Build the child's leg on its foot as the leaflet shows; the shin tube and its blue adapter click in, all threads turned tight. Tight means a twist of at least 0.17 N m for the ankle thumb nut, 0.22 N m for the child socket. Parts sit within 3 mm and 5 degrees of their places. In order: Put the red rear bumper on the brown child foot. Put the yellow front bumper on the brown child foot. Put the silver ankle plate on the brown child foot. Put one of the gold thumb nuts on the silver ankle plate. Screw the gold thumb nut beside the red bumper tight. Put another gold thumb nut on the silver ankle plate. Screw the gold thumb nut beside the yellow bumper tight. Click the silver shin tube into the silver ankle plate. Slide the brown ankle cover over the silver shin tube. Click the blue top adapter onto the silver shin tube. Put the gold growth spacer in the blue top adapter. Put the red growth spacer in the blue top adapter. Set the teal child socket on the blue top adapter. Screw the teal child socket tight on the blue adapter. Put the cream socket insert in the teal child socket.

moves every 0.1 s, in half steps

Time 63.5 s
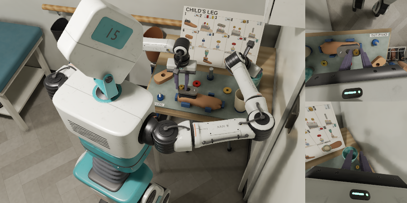C553 R604771496554570546564500423026e576724391 L517793491500600500400500508032e443730504

L500500500500392500500
L500500500500392500500
L500500500500392500500
L500500500500392500500
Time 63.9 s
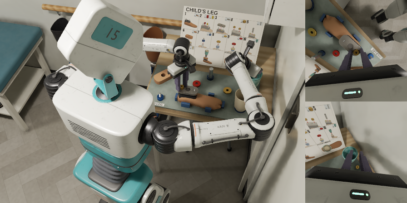C553 R604771496554570546564500423026e576724391 L517793491500600500420499440032e443730504

L500500500502392499500e502512499
L500500500502394499500
L500500500500394500500
L500500500500392500500
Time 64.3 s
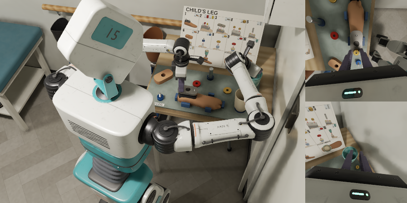C553 R604771496554570546564500423026e576724391 L517793491500600500499500400032e443732504

L502500499500392500500
L500500500500392500500
L500500500500392500500
L500500500500392500500
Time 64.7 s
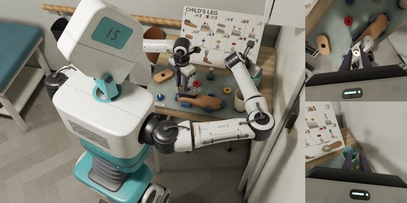C553 R604771496554570546564500423026e576724391 L517793491500600500566500425032e443733504

L500500500500392500500
L500500500500392500500
L500500500500394500500e500514497
L500500500500394500500
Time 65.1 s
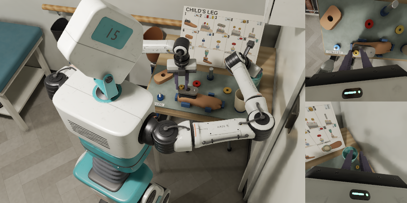C553 R604771496554570546564500423026e576724391 L517793491500600500600500506032e443735503

L500500500500392500500
L500500500501392502500
L500500500501400502500
L500500500500438500500
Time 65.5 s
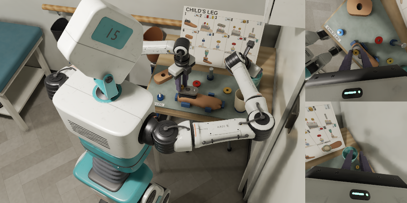C553 R604771496554570546564500423026e576724391 L517793491500600500568500573032e444737503

L500500500500478500500
hold
L500500500500500500486
hold
hold
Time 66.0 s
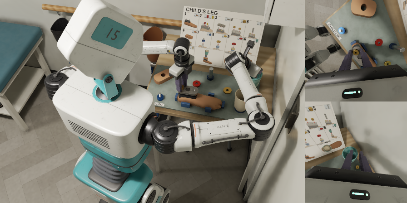C553 R604771496554570546564500423026e576724391 L517793491500600500565500576032e444737503

hold
hold
hold
L500500500500508500500
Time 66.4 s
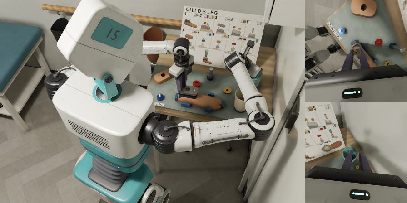C553 R604771496554570546564500423026e576724391 L517793491500600500566500575022e444737503

L500500500500546500495
L500500500500586500500
L500500500500604500500
L500500500500608500500
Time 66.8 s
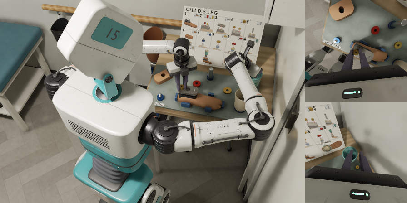C553 R604771496554570546564500423026e576724391 L517793491500600500598500521022e443736503

L500500500500608500500
L500500500500608500500
L500500500500608500500
L500500500500608500500
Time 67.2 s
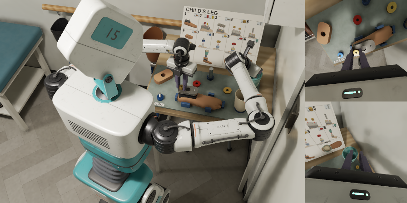C553 R604771496554570546564500423026e576724391 L517793491500600500582500443022e443733504

L500500500500608500500e500500500
L500500500500608500500
L500500500500608500500
L500500500500608500500
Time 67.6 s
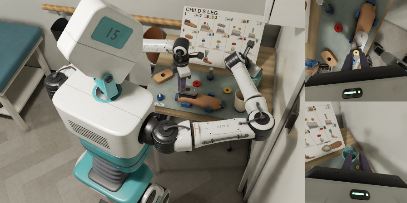C553 R604771496554570546564500423026e576724391 L517793491500600500514500401022e443733504

L502500499500608500500
L502500499500608500500
L502500499500608500500
L500500500500608500500
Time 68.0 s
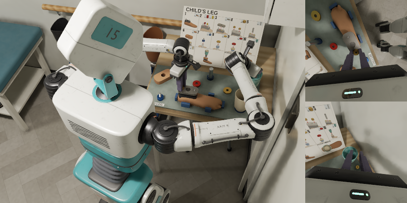C553 R604771496554570546564500423026e576724391 L517793491500600500437500422022e443731504

L500500500500606500500
L500500500500608500500
L500500500500608500500
L500502500500608500500
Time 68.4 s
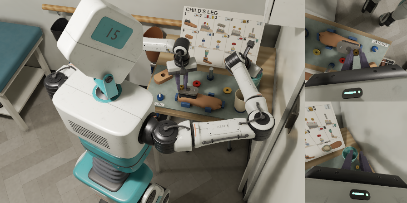C553 R604771496554570546564500423026e576724391 L517793491500600500401500483022e443729504

L500500500500608500500
L500500500500608500500
L500500500500608500500
L500500500500608500500
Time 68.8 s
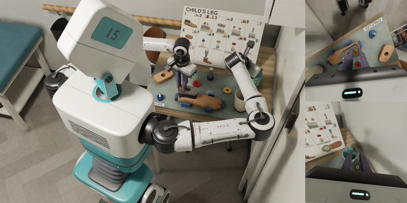C553 R604771496554570546564500423026e576724391 L517793491500600500427500569022e443728504

L500500500500608500500
L500500500500600500500e496504501
L500500500500562500500
hold
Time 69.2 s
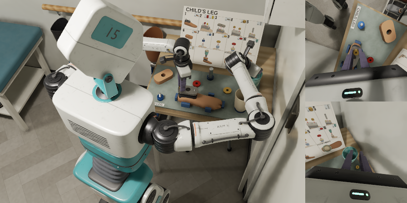C553 R604771496554570546564500423026e576723391 L517793491500600500476500597022e443729504

hold
L498500501500500500500
L498500501500500500510
hold
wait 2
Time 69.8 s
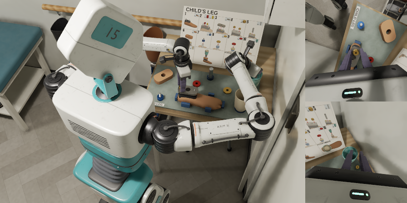C553 R604771496554570546564500423026e576723391 L517793491500600500477500597032e443729504

L500500500500492500500
L502500499500454500500
L502500499500414500500
L499500498500396500500
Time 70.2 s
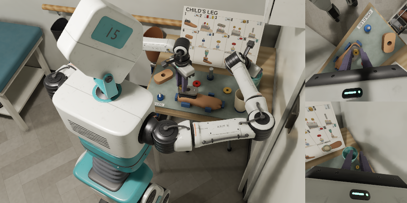C553 R604771496554570546564500423026e576723391 L517793491500600500446500584032e443729504

L499500498500394500500
L500500500500394500500
L500500500500392500500
L500500500500392500500
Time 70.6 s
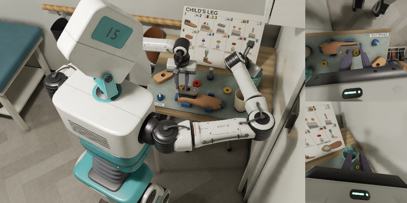C553 R604771496554570546564500423026e576723391 L517793491500600500400500508032e443729504

L500500500500392500500
L500500500500392500500
L500500500500392500500e502510499
L500500500500392500500
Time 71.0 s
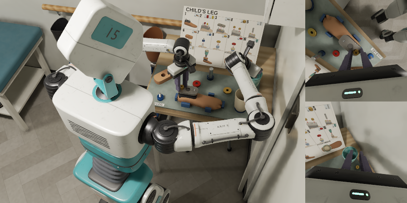C553 R604771496554570546564500423026e576724391 L517793491500600500427500432032e443730504

L500500500500392500500
L500500500500392500500
L500502500500394500500
L500500500502394499500
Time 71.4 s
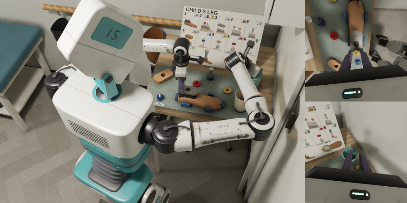C553 R604770496554570546564500423026e576724391 L517793491500600499489499401032e443732504

L500500500502392499500
L500500500500392500500
L500500500498392501500e500512497
L500500500500392500500
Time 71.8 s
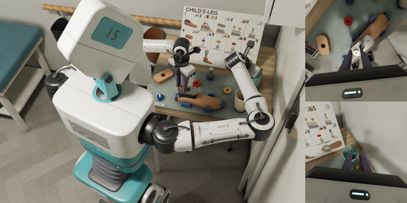C553 R604771496554570546564500423026e576724391 L517793491500600500573500432032e443733504

L500500500500392500500
L500500500500392500500
L500500500500392500500
L500500500500394500500
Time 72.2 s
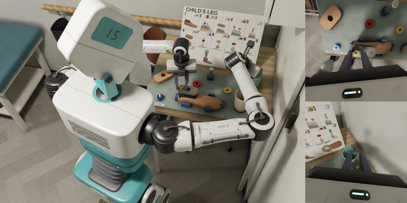C553 R604771496554570546564500423026e576724391 L517793491500600500600500497032e443735504

L500500500500394500500
L500500500500392500500e504516495
L502500499500400500500
L500500500500438500500
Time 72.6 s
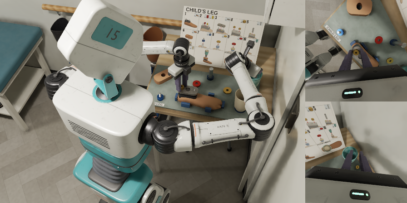C553 R604771496554570546564500423026e576724391 L517793491500600500569500573032e443738503

L500500500500478500500
hold
L500502500500500500486
hold
